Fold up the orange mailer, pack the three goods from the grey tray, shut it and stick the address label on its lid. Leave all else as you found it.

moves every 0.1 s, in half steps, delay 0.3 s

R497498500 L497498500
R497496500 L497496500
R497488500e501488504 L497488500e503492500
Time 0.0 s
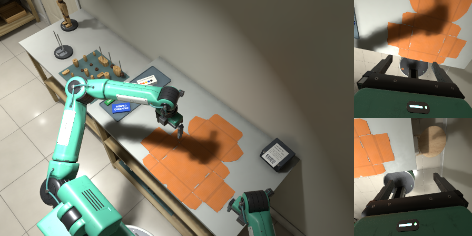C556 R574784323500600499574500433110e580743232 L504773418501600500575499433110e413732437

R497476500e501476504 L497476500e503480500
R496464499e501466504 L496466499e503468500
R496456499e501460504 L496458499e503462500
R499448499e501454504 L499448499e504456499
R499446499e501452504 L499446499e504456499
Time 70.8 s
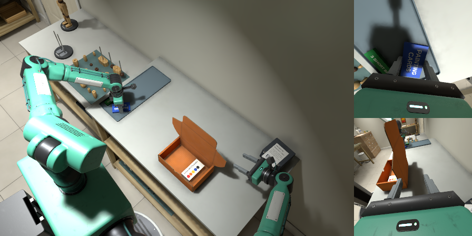C556 R582799394432535564568500573059e572760281 L433839492500600500516500401058e357734467

hold
hold
L500496496
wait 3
L499452498
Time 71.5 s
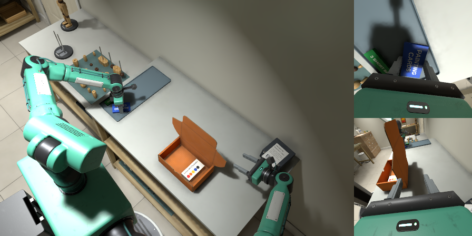C556 R582799394432535564568500573059e572760281 L433838492500600500516500401057e357735467

L501408497502498499500
L505386493500492500500
L513394481499486498500
L537422463500482500500
L559454442500478500500
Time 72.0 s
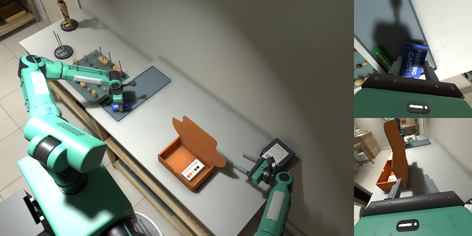C556 R582800394431535564568500573059e572760281 L433829492500600501516501401057e354731466

L576480427498478501500
L579492421498478501500
L578498419500478500500e570522530
L578498422499478498500
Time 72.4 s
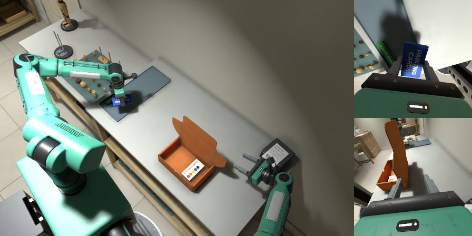C556 R581799394432535564568500573059e572760281 L440813485500600501528501404057e353729466

L579498424499478498500
L579500421500478500500
L579498421500478500500
L578498422500478500500
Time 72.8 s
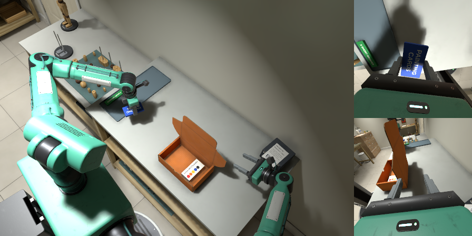C556 R582799394431535564568500573059e572760281 L457812469500600501543501410057e366734471

L578498422499478498500
L577498420499478498500e601530505
L577498420500476500500e606528500
L578498422500478500500e609528494
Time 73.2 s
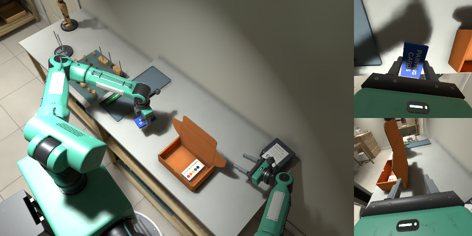C556 R582800394431535564568500573059e572760281 L473812453500600500557501418057e384741475

L578498422e608528488
L578498422499496498500e608524480
L578498422e607522474
L578498422e606522468
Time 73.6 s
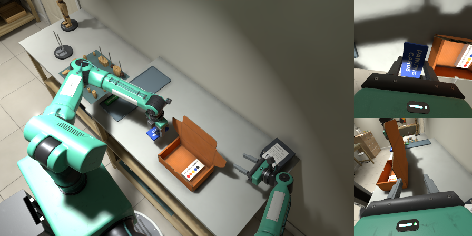C556 R582800394432535564568500573059e572760281 L490812437500600500570501429057e406747475

L576498423e606516463
L572498428e598512461
L543498455e560508473
L514498483e523506487
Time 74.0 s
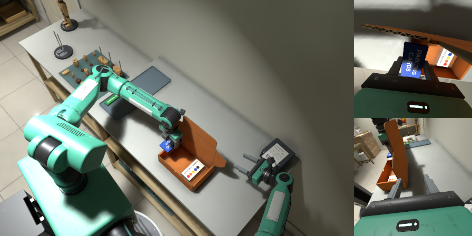C556 R582800394432534564568500573059e572760281 L507813421500600500571500430057e428752470

hold
hold
L496500500
hold
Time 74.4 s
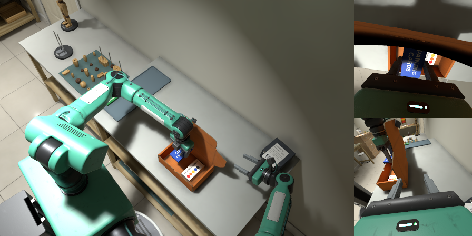C556 R582800394431534564568500573059e572760281 L517812411500600500571500430057e441754465

L497500499
L497500502
hold
L497500499
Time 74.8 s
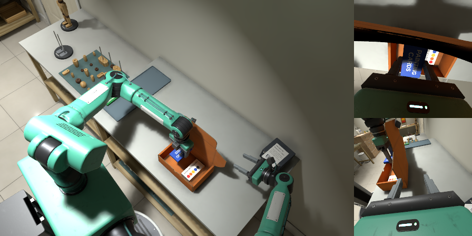C556 R582800394431534564568500573059e572760281 L517813411500600500571500430057e440754465

hold
hold
L498526505
L499554510
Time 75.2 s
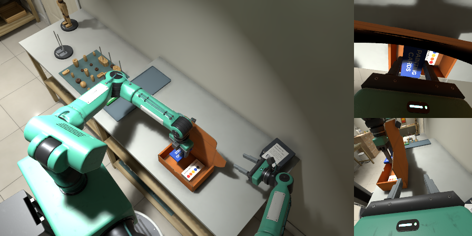C556 R582800394431534564568500573059e572760281 L517813411500600500571500430057e440754465

L496568509
L497566504502500499500
L498568501
L497566499
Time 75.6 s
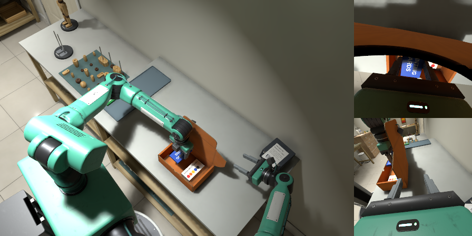C556 R582800394431534564568500573059e572760281 L517821412500600500571500430057e440757464

L497556499e503520489
L497542499
L498522501
hold
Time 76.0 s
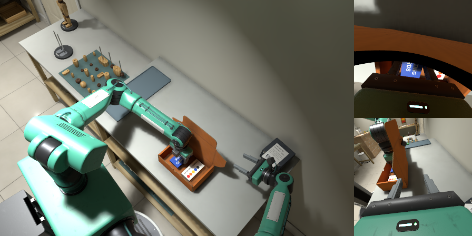C556 R582800394431534564568500573059e572760281 L517835412500600500571500430057e439764461

hold
hold
L497500499500500500511
hold
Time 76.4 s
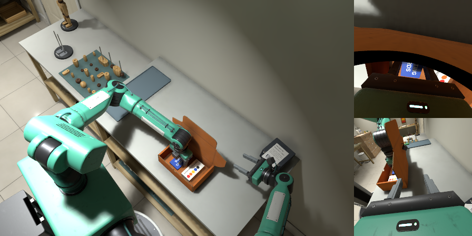C556 R582799394432534564568500573059e572760281 L517839412500600500571500430058e439765461

hold
hold
L497490499
L498450501
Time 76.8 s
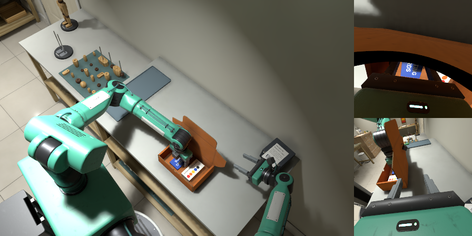C556 R582800394431534564568500573059e572760281 L517839412500600500571500430069e439766460

L498408501
L492386507
L479394516e488448527
L454422540e455454534
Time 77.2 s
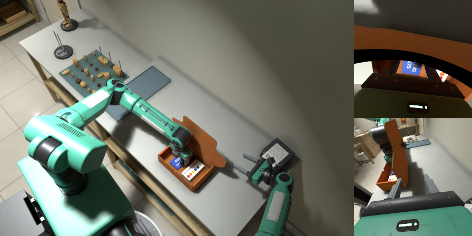C556 R582800394431534564568500573059e572760281 L517833412500600500571500430069e439764461

L431458562e421464540
L415484578
L413494581
L412498580
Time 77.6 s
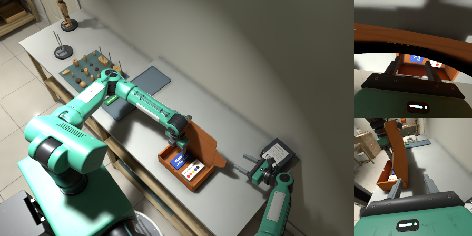C556 R582800394431534564568500573059e572760281 L510814418500600501571500430069e434754467

L413500579500498500500
L414500580
L414498580
L414498580501498502500e399464500
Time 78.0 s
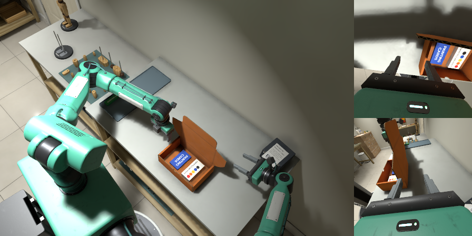C556 R582799394431534564568500573059e572760281 L493813435500600500571500430069e411749474

L416498579
L416498579
L416498579500498500500
L414498580
